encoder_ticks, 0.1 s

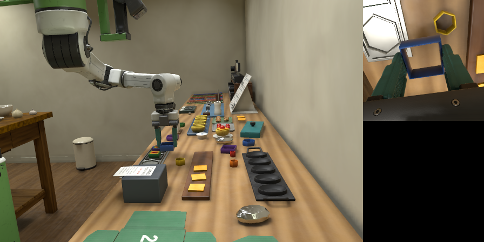R joints -104 77 105 124 -70 -85 65, 571 203 92, 0 0 -100, 100 4 0, 50. Torso joints 500. Base. Camera 779 -837 386, -14 97 -20, 99 13 -6
868,2919,3244,3458,1247,1078,2785,50,500,0,0,2048

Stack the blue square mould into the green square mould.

779,2940,3268,3439,1242,1114,2890,45,500,0,0,2048
